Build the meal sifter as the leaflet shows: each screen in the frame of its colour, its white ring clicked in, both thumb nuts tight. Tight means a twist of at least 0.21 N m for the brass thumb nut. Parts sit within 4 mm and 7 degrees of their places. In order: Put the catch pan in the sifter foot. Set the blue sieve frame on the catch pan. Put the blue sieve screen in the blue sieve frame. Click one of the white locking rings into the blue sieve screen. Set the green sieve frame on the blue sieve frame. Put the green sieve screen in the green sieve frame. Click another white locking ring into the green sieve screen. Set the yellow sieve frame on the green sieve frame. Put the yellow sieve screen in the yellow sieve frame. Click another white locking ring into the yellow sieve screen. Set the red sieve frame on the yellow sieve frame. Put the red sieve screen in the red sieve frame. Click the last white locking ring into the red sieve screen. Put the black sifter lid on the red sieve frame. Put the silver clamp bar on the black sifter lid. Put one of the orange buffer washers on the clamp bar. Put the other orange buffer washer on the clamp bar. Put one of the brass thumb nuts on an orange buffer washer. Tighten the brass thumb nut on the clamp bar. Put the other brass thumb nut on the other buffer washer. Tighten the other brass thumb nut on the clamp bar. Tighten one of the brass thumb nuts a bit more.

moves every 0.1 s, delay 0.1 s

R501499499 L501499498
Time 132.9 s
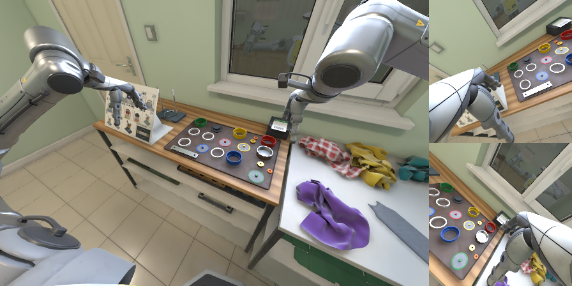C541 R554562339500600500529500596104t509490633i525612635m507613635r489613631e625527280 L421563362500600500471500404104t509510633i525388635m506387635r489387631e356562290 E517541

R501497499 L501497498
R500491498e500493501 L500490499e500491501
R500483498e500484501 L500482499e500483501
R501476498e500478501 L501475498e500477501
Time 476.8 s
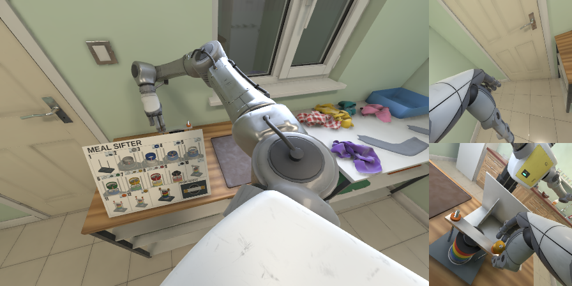C545 R433604380498600499543500410040t514523634i525579635m507579635r489543571e496535368 L342562205500600500579500438104t509510633i525388635m506387635r489387631e385561119 E449545

R500498499502446498500
R501499500502447499500
R501499500501447499500
R501498500501446499500e492476491
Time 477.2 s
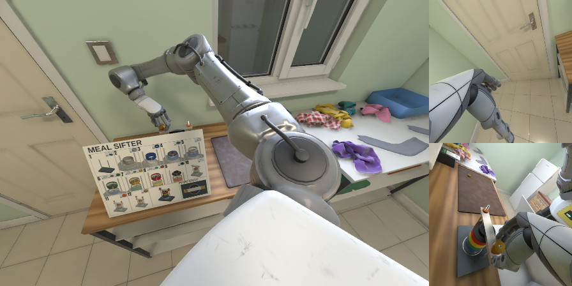C545 R433604380499600499594501466040t514523634i525579635m507579635r489543571e485530363 L342562205500600500579500438104t509510633i525388635m506387635r489387631e385561119 E449545

R501498500501446499500
R501498500501446499500
R502498500501446500500
R502499500500447500500
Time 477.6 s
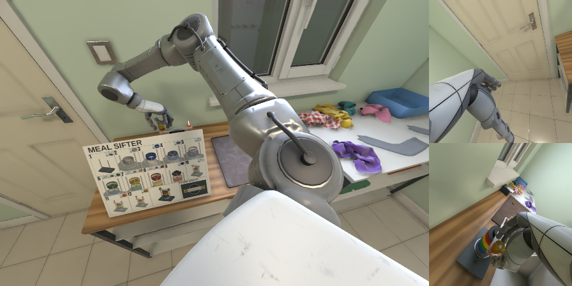C545 R433604380500600500591500543040t514523634i525579635m507579635r489543571e486520361 L342562205500600500579500438104t509510633i525388635m506387635r489387631e385561119 E449545

R501499500500462500500
R501498500501484500500
hold
R501500500500500500500
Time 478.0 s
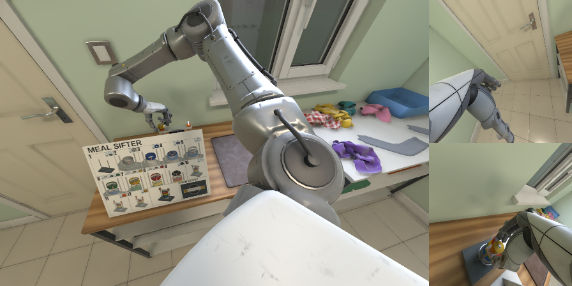C545 R433604380500600500564500577040t514523634i525579635m507579635r489543571e492514362 L342562205500600500579500438104t509510633i525388635m506387635r489387631e384561119 E449545

R501500500
hold
hold
Rt501503500i500496500m500496500
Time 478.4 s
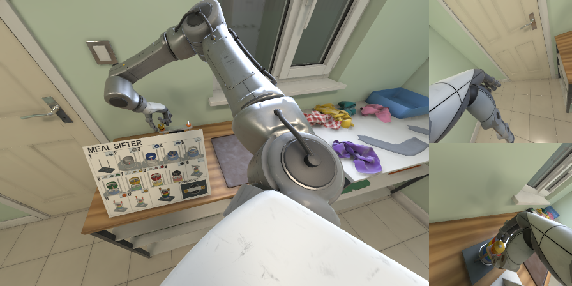C545 R433604380500600500564500577040t514523634i525579635m507579635r489543571e493514362 L342562205500600500579500438104t509510633i525388635m506387635r489387631e384561119 E449545

Rt501504500i500495500m500495500
Rt501504500i500495500
Rt501504500i500495500m500495500
Ri500495500m500495500
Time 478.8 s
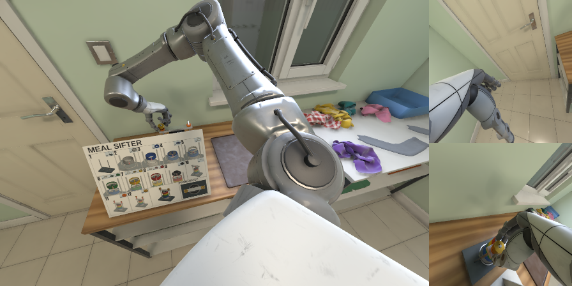C545 R433604380500600500564500577032t515526634i525574635m507574635r489543571e493514362 L342562205500600500579500438104t509510633i525388635m506387635r489387631e384561119 E449545

Rt501503500i500495500m500495500
Rt501503500i500495500m500495500
Rt501504500i500499500m500498500
R501499500500515500500t500503499i500498499
R501500500500537500500t500508498i499496498m500497498r500500498
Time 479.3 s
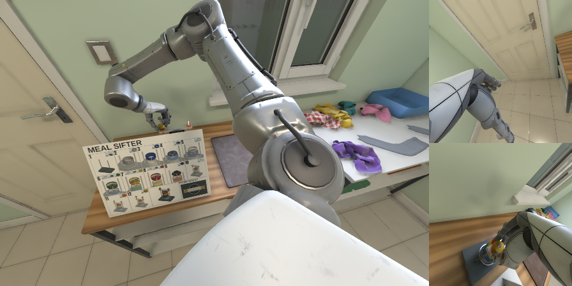C545 R433604380500600500564500577024t515529634i526569636m507569636r489543571e493514362 L342562205500600500579500438104t509510633i525388635m506387635r489387631e384561119 E449545

R501500500500550500500t501513496i499493498m500494497r500500497
R501500501500553500500t501512497r500500497
R502500501500553500500t501512497i499493498r500500497
R502500501500553500500t501512497r500500497
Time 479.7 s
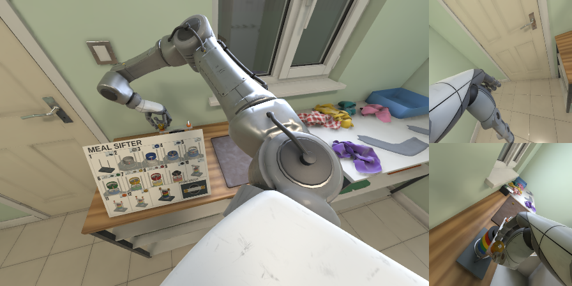C545 R433604380500600500597500524022t515531634i526569635m507568635r489543569e485522362 L342562206500600500579500438104t509510633i525388635m506387635r489387631e385561119 E449545

R502500501500553500500t501512497r500500497
R502500501500554501500t501512497r500500497
R503500501500554501500t500512497r500501497
R503500501500553501500t500511497r500501497
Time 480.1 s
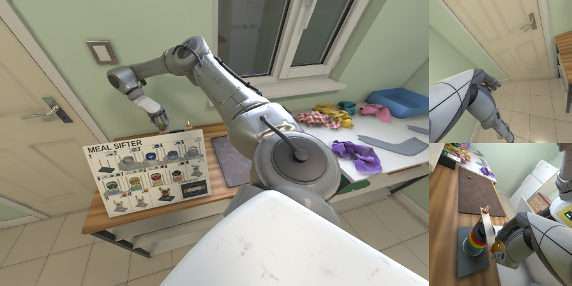C545 R433604380500600500586500448022t515531634i526569635m507568635r489543565e485533364 L342562205500600500579500438104t509510633i525388635m506387635r489387631e385561119 E449545

R503500501500553500500t500512497r500501497e526511512
R503500501500554501500t500512497
R504500501499554501500t500512497r500501498
R504500501499554502500t500512497
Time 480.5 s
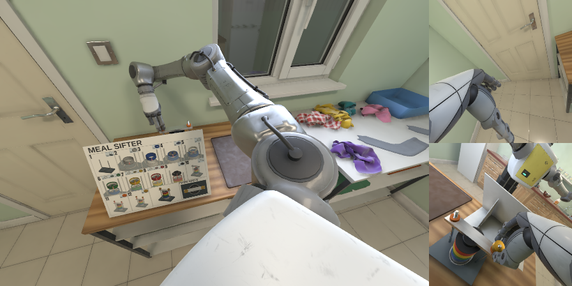C545 R433604380501600501525501403022t515531634i526569635m507568634r489545562e497537369 L342562205500600500579500438104t509510633i525388635m506387635r489387631e385561119 E449545

R504500501500554501500t500512497r500502499e552493509
R504500501500554501500t500512497e554489505
R504500500500554502500t500511497e553485501
R504500500500554502500t500511497
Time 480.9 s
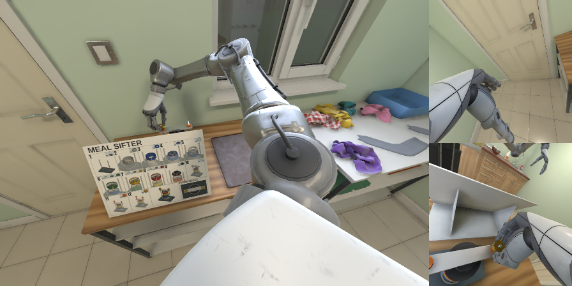C545 R433604380502600501449502414022t515531634i526569635m507568635r489546560e518533373 L342562205500600500579500438104t509510633i525388635m506387635r489387631e385561119 E449545

R503500500500554502500t500511497
R503500499500554501500t500511497
R503500499500546502500t500511497i499492498
R502500499500535502500t500510497m499494498
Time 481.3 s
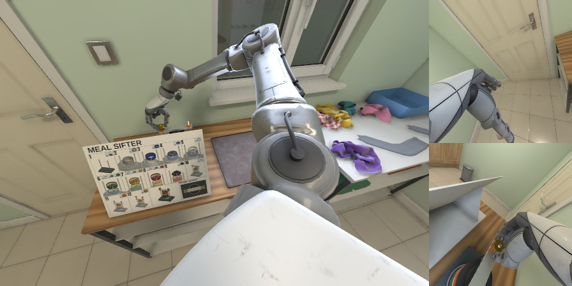C545 R432604380502600500403502475022t516532633i526570635m507569635r489547560e534524371 L342562205500600500579500438104t509510633i525388635m506387635r489387631e384561119 E449545

R502500499500529501500t500510497
R502501498500527500500t500511497e471452484
R502500499501518500500t500511497
R503499499501507499500t500511497m500495499
